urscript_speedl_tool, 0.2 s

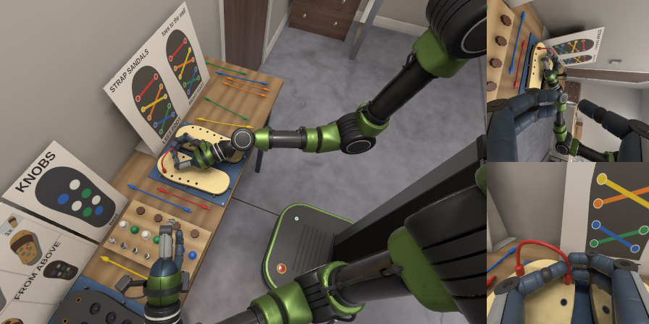R -212 710 442, -95 17 27, 24 -17 96, 1, tips 0 -9 129, 12 8 130, -12 11 130. L -131 536 146, -6 27 96, 6 -96 27, 27, tips 0 22 129, 12 -21 131, -12 -21 131. Base. Camera 1586, 3 87 49, 100 -3 0

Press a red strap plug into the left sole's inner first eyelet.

speedl(in_tool([0.006, -0.001, -0.008, 0.00, 0.00, 0.00]), a=5) # right
rq_move(203) # right
set_thumb([0.000, -0.046, 0.004]) # right
set_index([0.000, 0.040, 0.004]) # right
set_middle([0.000, 0.038, 0.005]) # right
speedl(in_tool([0.002, -0.001, 0.000, 0.00, 0.00, 0.00]), a=5) # left
rq_move(201) # left
set_thumb([0.000, 0.000, 0.000]) # left
set_index([0.000, 0.000, 0.000]) # left
set_middle([0.000, 0.000, 0.000]) # left
set_base([0.000, 0.000, 0.00])
